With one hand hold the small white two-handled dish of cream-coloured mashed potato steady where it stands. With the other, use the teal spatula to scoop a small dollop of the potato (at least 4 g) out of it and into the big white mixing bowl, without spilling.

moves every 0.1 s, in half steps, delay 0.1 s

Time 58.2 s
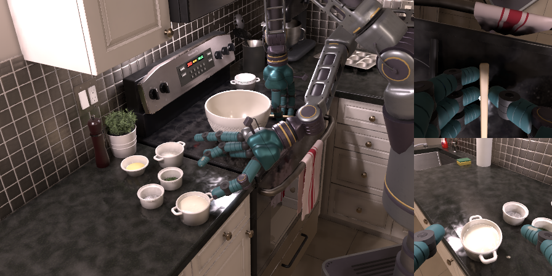C530 R490696526411538476472496596134t500418732i537664707m500580735r463664707e625614631 L565721677508600500464503407012t500523732i537482735m500483735r463484735e553547606

Lt500512499i500487499m500488499r500486499
Lt500510500i500490500r500484500
Lt500505500
Lr500497500
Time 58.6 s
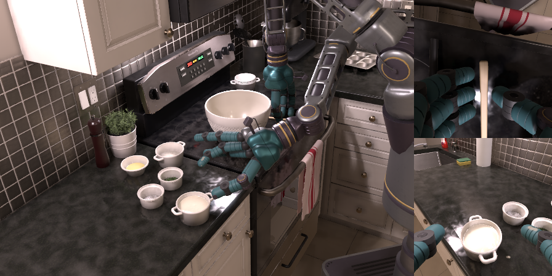C530 R490696526411538476472496596134t500418732i537664707m500580735r463664707e625614631 L564721677508600500464503407031t500532732i537472734m500473734r463472734e553547606

Lr500502500
hold
hold
L503484497
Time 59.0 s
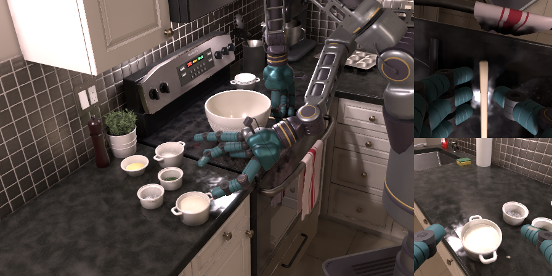C530 R490696526411538476472496596134t500418732i537664707m500580735r463664707e625614631 L564721677508600500464503407034t500533732i537471735m500470734r463469734e553547606

L505472496
L510456487
L516446476
L523434462
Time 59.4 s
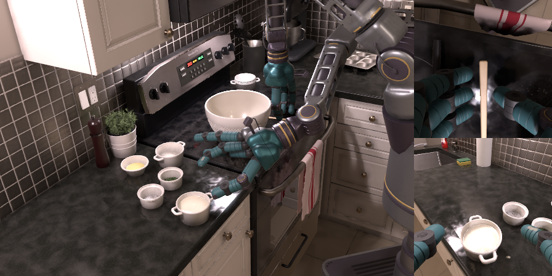C530 R490696526411538475472496596134t500418732i537664707m500580735r463664707e625614631 L565716676508600500464503407034t500533732i537471735m500470734r463470734e555544603

L532430452
L535428444
L537428443
L537428443
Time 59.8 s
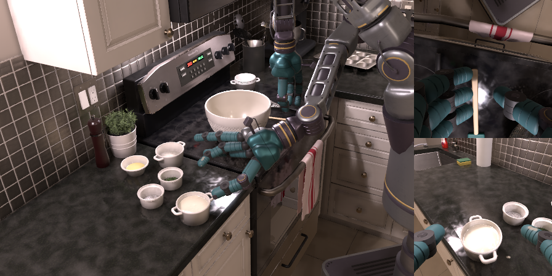C530 R490696526411538475472496596134t500418732i537664707m500580735r463664707e625614631 L570703667507600502464504407034t500533732i537471735m500470734r463470734e562531592

L536432446
L530442453497500497500
L524454464
L515474479
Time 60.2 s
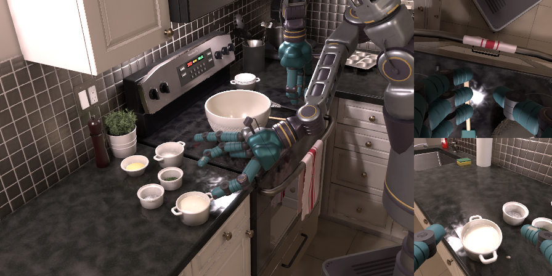C530 R490696526411538475472496596134t500418732i537664707m500580735r463664707e625614631 L577689656507600502464504407034t500533732i537471735m500470734r463470734e572519579

hold
hold
hold
hold
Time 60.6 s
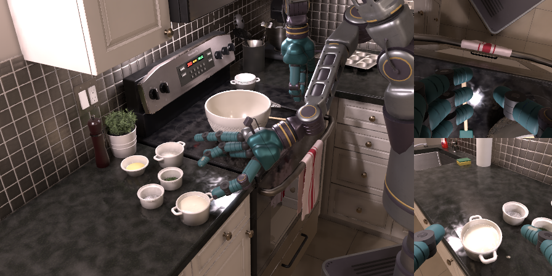C530 R490696526411538476472496596134t500418732i537664707m500580735r463664707e625614631 L579686653508600501464504407034t500533732i537471735m500470734r463470734e574518576

hold
hold
hold
L502496499
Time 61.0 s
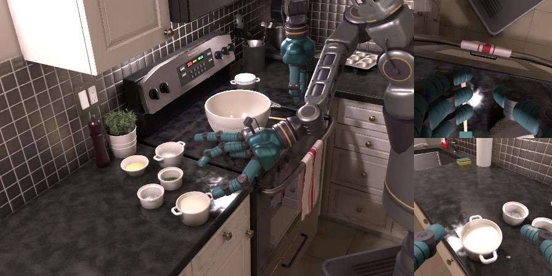C530 R490696526411538476472496596134t500418732i537664707m500580735r463664707e625614631 L579686653508600500464503407034t500533732i537471735m500470734r463470734e573518576

hold
hold
hold
hold
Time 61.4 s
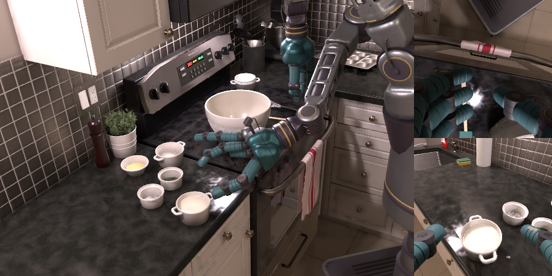C530 R490696526411538476472496596134t500418732i537664707m500580735r463664707e625614631 L578686653508600500464503407034t500533732i537471735m500470734r463470734e573518576

hold
hold
hold
hold
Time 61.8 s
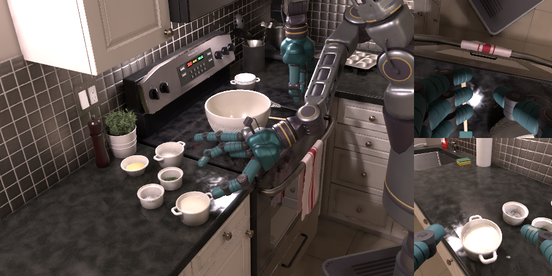C530 R490696526411538476472496596134t500418732i537664707m500580735r463664707e625614631 L578686653508600500464503407034t500533732i537471735m500470734r463470734e573518576

done
